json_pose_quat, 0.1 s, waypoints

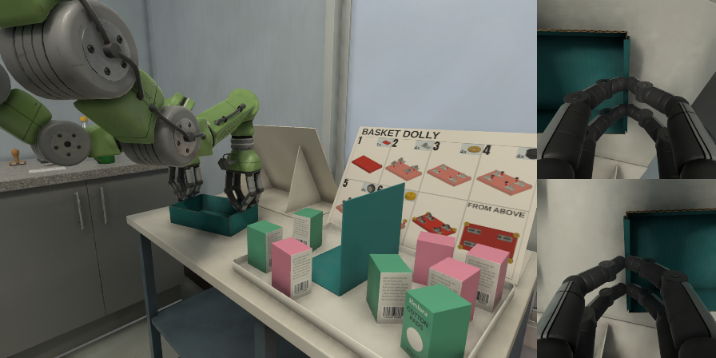R 534 33 69, 0 0 -100, -30 95 0, 0, tips 18 -7 147, 18 5 147, -18 5 147, -18 -7 147. L 470 233 67, 0 0 -100, -30 95 0, 0, tips 19 5 147, 18 -6 147, -18 -5 146, -18 6 147. Base. Camera 51 -587 320, 66 72 -23, 73 -68 -1
{"right": {"position": [0.534, 0.033, 0.069], "rotation": [0.000, 0.153, -0.988, 0.002], "gripper": 0.000, "thumb": [0.018, -0.007, 0.147], "index": [0.018, 0.005, 0.147], "middle": [-0.018, 0.005, 0.147], "ring": [-0.018, -0.007, 0.147]}, "left": {"position": [0.470, 0.233, 0.067], "rotation": [0.000, -0.152, 0.988, 0.000], "gripper": 0.000, "thumb": [0.019, 0.005, 0.147], "index": [0.018, -0.006, 0.147], "middle": [-0.018, -0.005, 0.146], "ring": [-0.018, 0.006, 0.147]}, "base": [0.000, 0.000, 0.000]}

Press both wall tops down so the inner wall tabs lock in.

{"right": {"position": [0.532, 0.032, 0.061], "rotation": [0.003, 0.149, -0.989, -0.005], "thumb": [0.018, -0.002, 0.145], "index": [0.018, -0.001, 0.145], "middle": [-0.018, -0.001, 0.144], "ring": [-0.018, 0.000, 0.145]}, "left": {"position": [0.469, 0.234, 0.060], "rotation": [0.001, -0.152, 0.988, -0.001], "thumb": [0.019, 0.001, 0.145], "index": [0.018, 0.000, 0.145], "middle": [-0.018, -0.001, 0.144], "ring": [-0.018, 0.001, 0.144]}, "base": [-0.001, 0.001, 0.000]}
